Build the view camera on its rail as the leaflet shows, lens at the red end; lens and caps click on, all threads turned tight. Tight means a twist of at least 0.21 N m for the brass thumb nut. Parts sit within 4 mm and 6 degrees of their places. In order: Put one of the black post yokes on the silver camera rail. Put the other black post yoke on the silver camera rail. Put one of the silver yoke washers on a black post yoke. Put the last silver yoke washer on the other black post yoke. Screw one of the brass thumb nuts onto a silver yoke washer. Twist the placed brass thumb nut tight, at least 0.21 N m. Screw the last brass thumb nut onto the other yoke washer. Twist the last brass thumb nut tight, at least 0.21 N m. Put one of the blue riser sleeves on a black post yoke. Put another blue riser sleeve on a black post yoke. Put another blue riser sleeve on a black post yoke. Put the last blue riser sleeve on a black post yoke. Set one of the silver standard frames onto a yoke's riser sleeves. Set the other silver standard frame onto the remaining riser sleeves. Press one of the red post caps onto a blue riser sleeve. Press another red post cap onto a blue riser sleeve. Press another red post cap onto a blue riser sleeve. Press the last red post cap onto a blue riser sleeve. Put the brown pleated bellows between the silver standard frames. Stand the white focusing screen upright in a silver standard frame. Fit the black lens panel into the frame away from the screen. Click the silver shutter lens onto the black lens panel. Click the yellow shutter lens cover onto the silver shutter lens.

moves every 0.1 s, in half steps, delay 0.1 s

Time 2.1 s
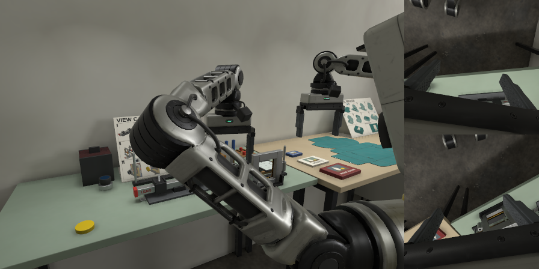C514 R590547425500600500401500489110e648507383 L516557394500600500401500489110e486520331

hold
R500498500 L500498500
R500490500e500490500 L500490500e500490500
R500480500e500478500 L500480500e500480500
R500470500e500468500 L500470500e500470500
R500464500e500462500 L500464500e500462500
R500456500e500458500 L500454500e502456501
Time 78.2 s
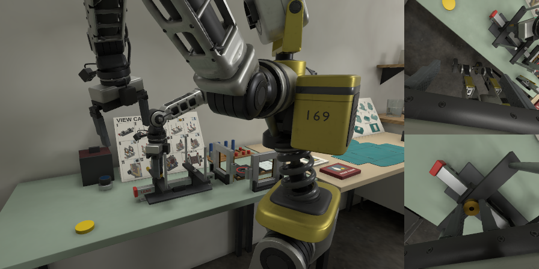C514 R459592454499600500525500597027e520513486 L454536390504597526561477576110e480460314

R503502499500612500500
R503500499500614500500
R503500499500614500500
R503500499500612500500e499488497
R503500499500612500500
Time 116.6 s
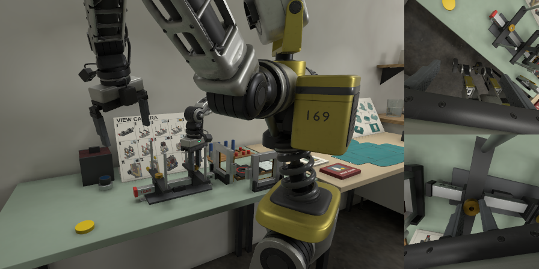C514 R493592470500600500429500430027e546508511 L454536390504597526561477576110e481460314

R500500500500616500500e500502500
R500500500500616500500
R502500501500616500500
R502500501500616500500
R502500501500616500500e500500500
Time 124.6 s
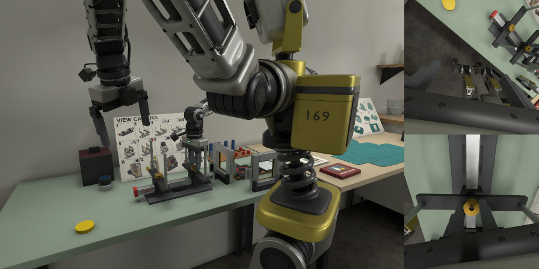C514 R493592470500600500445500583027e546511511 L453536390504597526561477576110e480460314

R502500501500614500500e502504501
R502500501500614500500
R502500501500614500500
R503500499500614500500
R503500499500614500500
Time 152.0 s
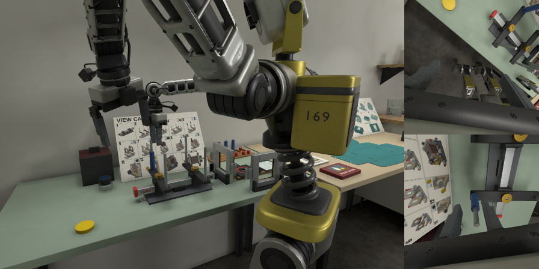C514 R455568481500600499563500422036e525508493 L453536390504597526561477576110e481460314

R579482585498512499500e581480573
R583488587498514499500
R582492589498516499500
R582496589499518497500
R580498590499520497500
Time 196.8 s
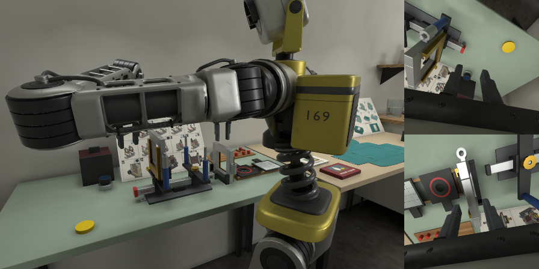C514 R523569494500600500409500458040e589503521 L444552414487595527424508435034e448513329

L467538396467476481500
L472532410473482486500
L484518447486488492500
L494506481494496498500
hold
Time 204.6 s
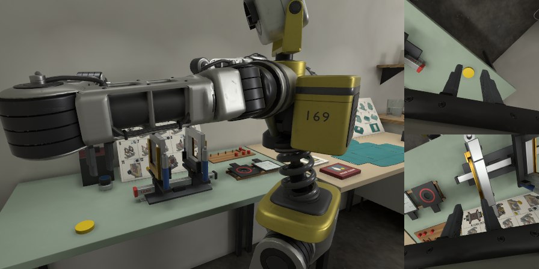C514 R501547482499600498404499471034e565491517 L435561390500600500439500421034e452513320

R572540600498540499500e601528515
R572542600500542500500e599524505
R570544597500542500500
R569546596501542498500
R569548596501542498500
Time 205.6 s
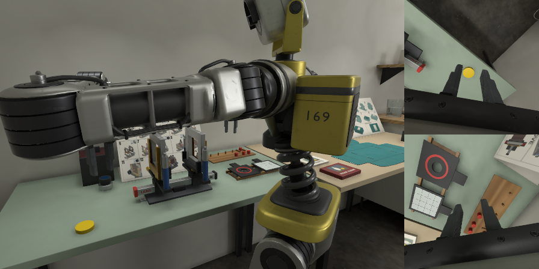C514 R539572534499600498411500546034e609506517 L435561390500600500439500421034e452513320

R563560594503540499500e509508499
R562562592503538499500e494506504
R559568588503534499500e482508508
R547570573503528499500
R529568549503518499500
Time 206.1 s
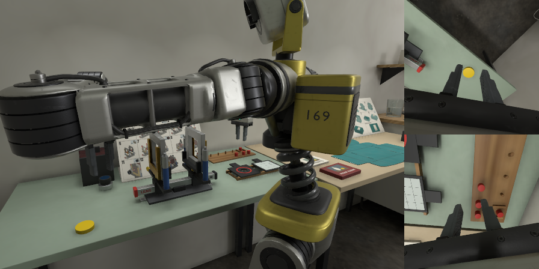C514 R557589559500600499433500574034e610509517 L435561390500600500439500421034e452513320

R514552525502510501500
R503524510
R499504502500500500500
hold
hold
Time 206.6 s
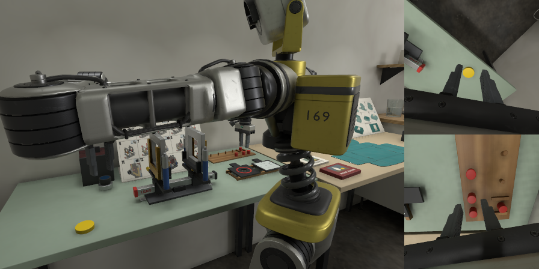C514 R562599566500600500440500580034e605512518 L435561390500600500439500421034e452513320

R497528501500500500497
R499554502
R500554500
R500538500
R500520500502500501500
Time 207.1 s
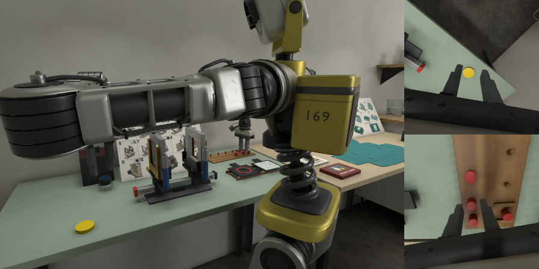C514 R561608566500600499440501580031e601516519 L435561390500600500439500421034e452513320

hold
hold
hold
R500500500500500500469
hold
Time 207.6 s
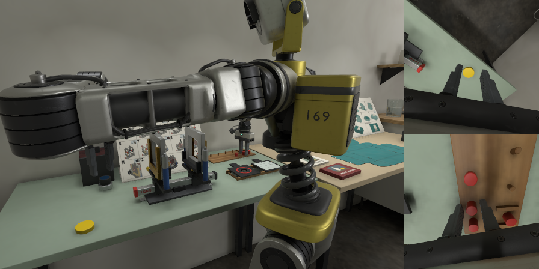C514 R561610566500600500440500580028e600517519 L435561390500600500439500421034e452513320

hold
hold
R500496500
R497474497500498500500
R493448489500496500500
R482430468500492500500
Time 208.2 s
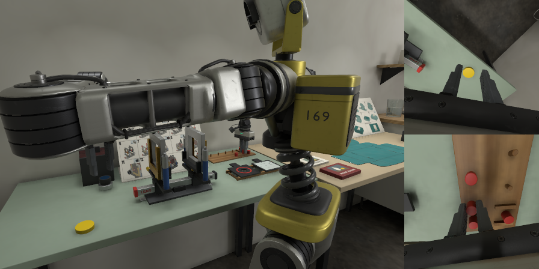C514 R561607566500600500439500579017e601516519 L435561390500600500439500421034e452513320

R465424444498484499500
R453424425498478499500
R447426414499474497500
R443430408499472497500
R442434405498470499500e496482500
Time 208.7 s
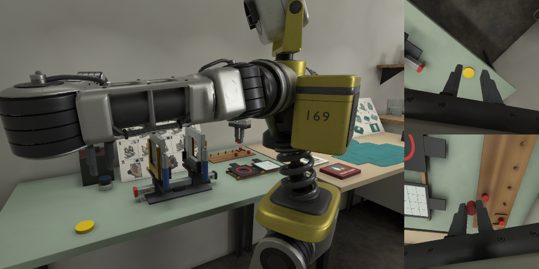C514 R550586548501600501426500567017e610510516 L435561390500600500439500421034e452513320

R440438405498468499500e483482504
R438440404498468499500e476482508
R439442402498466499500e462480511
R436442403498466499500
R437446401498464499500
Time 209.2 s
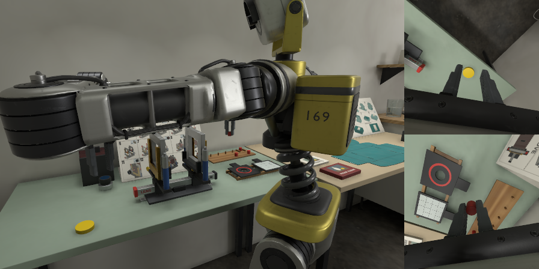C514 R533569522501600501409500542017e606505518 L435561390500600500439500421034e452513320

R435448401498464499500
R434450403498464499500
R432452402497464501500
R433454400497464501500e404460494
R431456399498462499500e396460487
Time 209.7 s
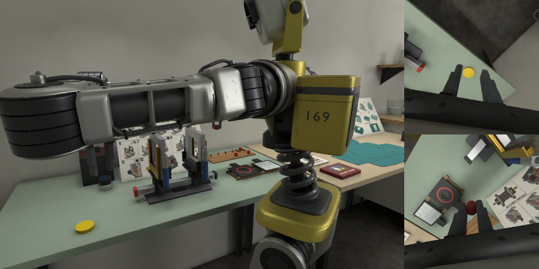C514 R515556496501600500400501509017e585498521 L435561390500600500439500421034e452513320

R429460399500462500500e393470479
R429466399499462502500e392474468
R427470400497462501500e394474458
R425472399497462501500
R425478397499462502500
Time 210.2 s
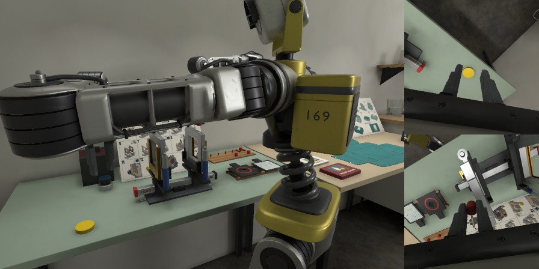C514 R496546468501600500404501474017e556489513 L435561390500600500439500421034e452513320

R425486397499462502500
R423494398499464502500
R424502401499466502500
R432514415499470502500
R444528432499476502500
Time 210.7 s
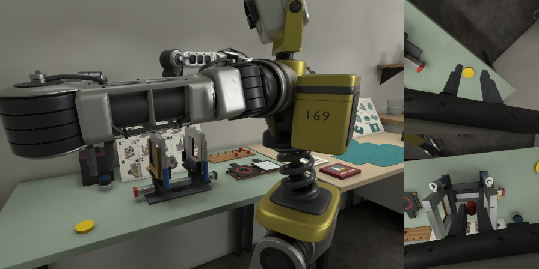C514 R476544441501600500418501443017e529488494 L435561390500600500439500421034e452513320

R466546459499484502500e468520460
R485562484
R494562498
R499554502
R499532502
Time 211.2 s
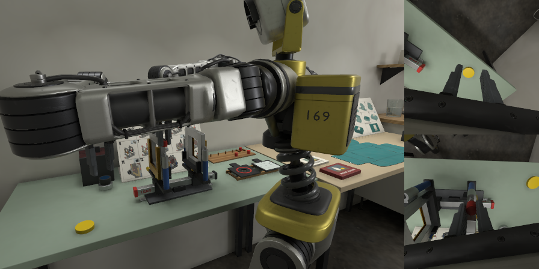C514 R469557433501600500424500435017e520494484 L435561390500600500439500421034e452513320

hold
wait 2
R499502502
R499506504498500499500
R500510504
R501512503
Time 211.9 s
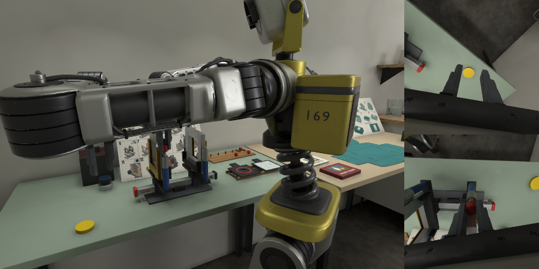C514 R469560434500600499424500435017e520497484 L435561390500600500439500421034e452513320

R500508500
hold
hold
R500494500
R500486500
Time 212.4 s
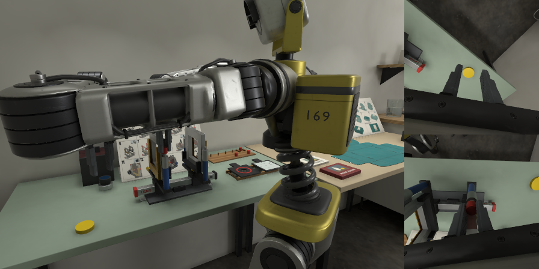C514 R469562434501600499424500435017e520498485 L435561390500600500439500421034e452513320

R500488500
hold
hold
R500502500
R498506499
R499510497
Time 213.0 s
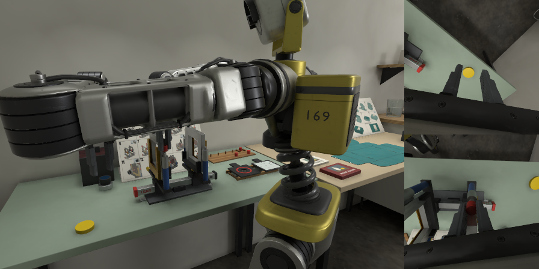C514 R469560434501600499424500435017e520497485 L435561390500600500439500421034e452513320

R500512500
R500508500
hold
hold
R500510500
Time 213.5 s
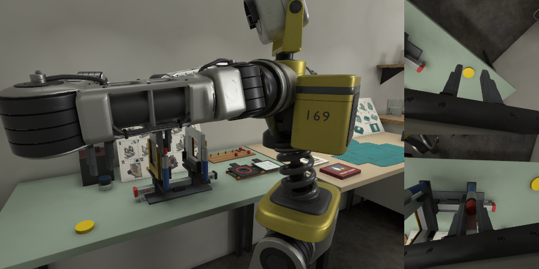C514 R469562434501600499424500435017e520498484 L435561390500600500439500421034e452513320

R500518500
R500522500
R500520500
R500518500
R500516500
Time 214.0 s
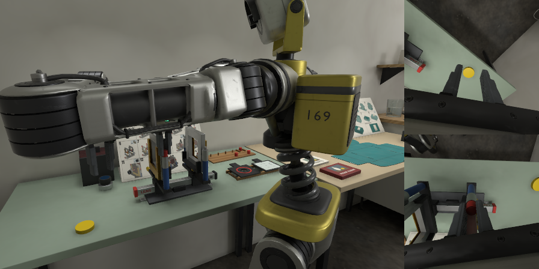C514 R469564433500600499424499435017e520499484 L436560389500600500439500421034e452513320

R499506502
R500496500
R500494500
hold
hold
hold
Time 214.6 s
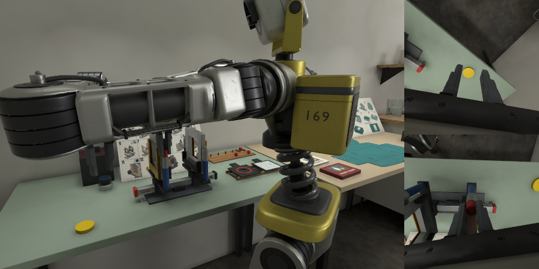C514 R469564433501600499424500435017e520499484 L435561390500600500439500421034e452513320

R500494500500500500515
hold
hold
hold
R499496502
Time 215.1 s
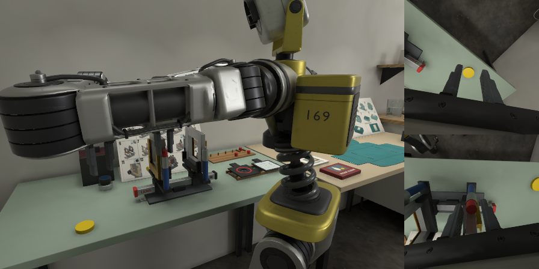C514 R469564433500600499424500435032e520498484 L435561390500600500439500421034e452513320

R499472502
R500444500
R502426501
R504424508500502500500
R518442526500508500500
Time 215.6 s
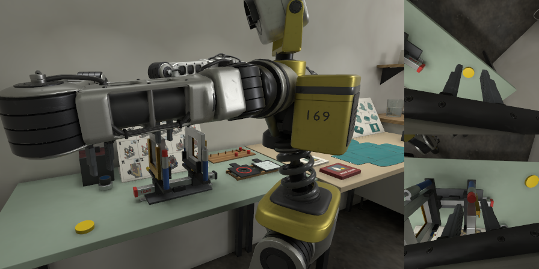C514 R469551434500600499424500435032e521493484 L435561390500600500439500421034e452513320

R537464548499516502500
R557480575499526502500
R569490594499534502500e582484584
R577500602501540503500
R579506602499542502500
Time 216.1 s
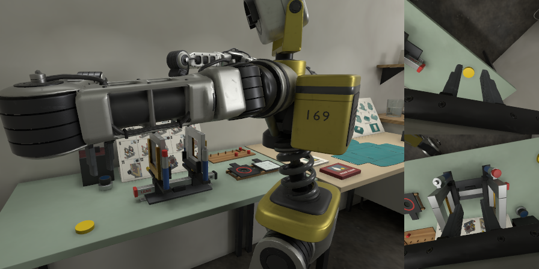C514 R483543452498600499411497454032e534487499 L435561390500600500439500421034e452513320

R577514602499542502500
R576518604500544500500
R576522604498544499500e615514546
R576524604498546499500
R575528601498546499500
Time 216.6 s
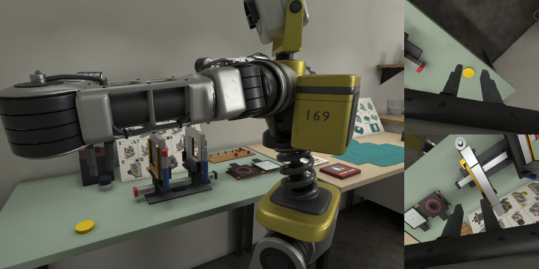C514 R504548480495600499400495493032e564490517 L435561390500600500439500421034e452513320

R575532601498546499500
R573534600500546500500
R573536600500548500500
R572536600498548499500
R572540600499548497500
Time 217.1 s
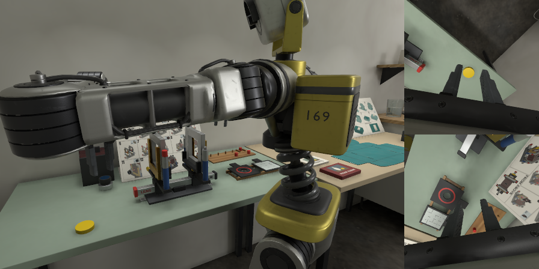C514 R524556507494600499407495537032e595499520 L435561390500600500439500421034e452513320

R570542599499548497500
R570546599499548497500
R570548599499548497500
R569550596499546497500
R567552596501546498500
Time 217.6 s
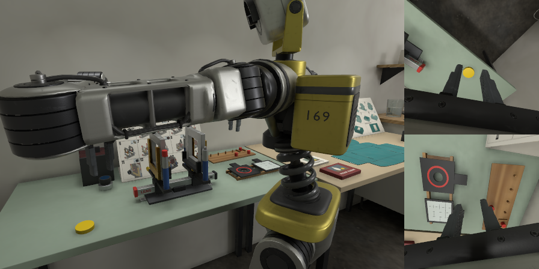C514 R543569533496600499432498574032e613506515 L435561390500600500439500421034e452513320

R567554596501546498500
R567558594499546497500e502504501
R564562592500544496500e488502508
R558568590501542496500e474506514
R554572582501538496500e461510518
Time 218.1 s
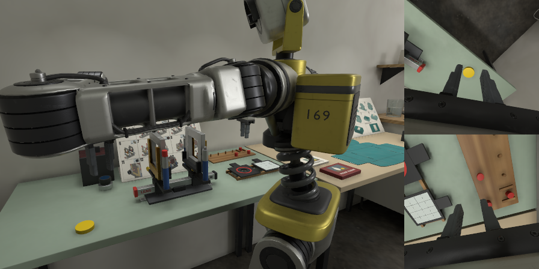C514 R561585559499600499469500595032e615509514 L435561390500600500439500421034e452513320

R541570562501528498500
R524562539503516499500
R510538519503508499500
R500514506
hold
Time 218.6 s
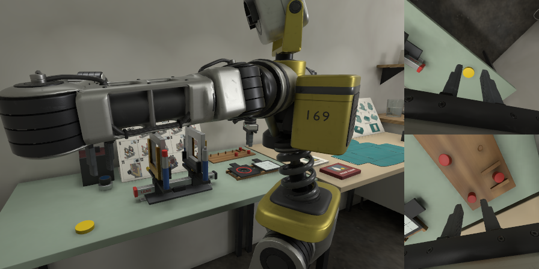C514 R570599571501600500488500599032e607512518 L435561390500600500439500421034e452513320

hold
R498498499
hold
R500514500
R500542500
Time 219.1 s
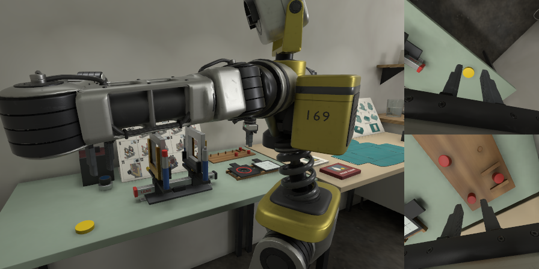C514 R569599571500600500488500599032e606512518 L435561390500600500439500421034e452513320

R500556500
R502548501
R502528501
R500512500
hold
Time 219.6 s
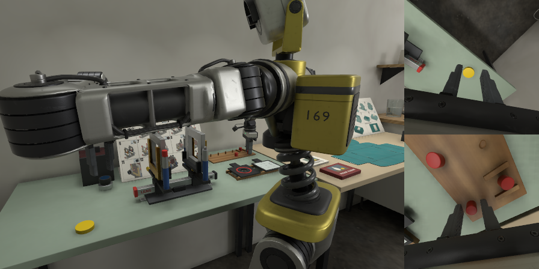C514 R570610571500600500488500599032e602517519 L435561390500600500439500421034e452513320

hold
hold
R500500500499500502467
hold
hold
hold
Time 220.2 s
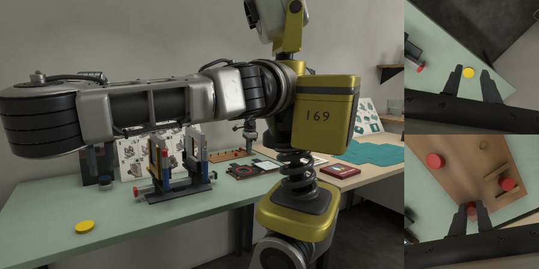C514 R569610571499600500488500599017e601517519 L435561390500600500439500421034e452513320

R500486500
R499462497
R490444481500492500500
R476434457498480499500
R463434435496470499500
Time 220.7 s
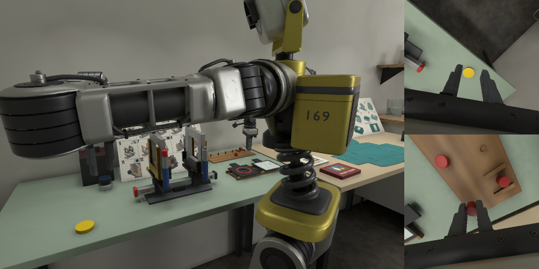C514 R569603569500600500485500599017e606514518 L435561390500600500439500421034e452513320

R454436419496462500500
R451440409496456500500
R449444402496454500500
R447446401496454500500
R447448401496454500500
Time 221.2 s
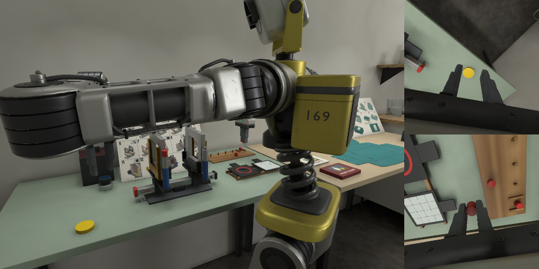C514 R557586547500600498452502588017e616509514 L435561390500600500439500421034e452513320

R446452399496454500500
R447452397496452500500e479484509 Le498500499
R447452397497452503500
R446454399497454503500
R446456399497454501500
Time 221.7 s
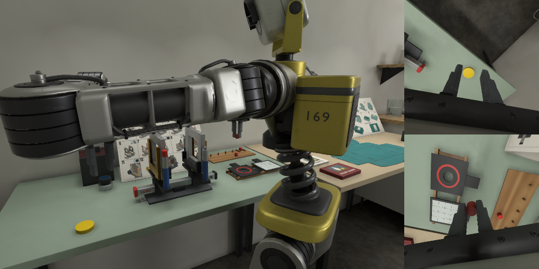C514 R542573521500600496419502559017e613506515 L435561390500600500439500421034e452513320

R444454398497454501500
R446456399499454502500
R447458397499454502500e415468515
R447458397499456502500e405462509
R446458399501456503500e396458499
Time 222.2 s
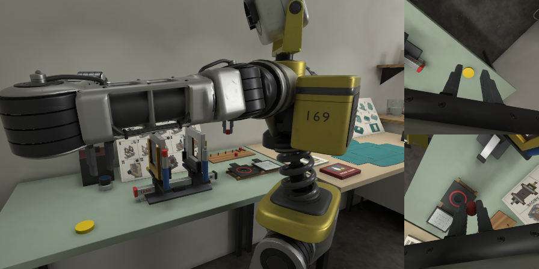C514 R528561493501600496402502519017e595500520 L435561390500600500439500421034e452513320

R446460400501456503500
R444460400501456503500
R442464399501458503500
R444470400504458501500
R450480411504464501500e398472453
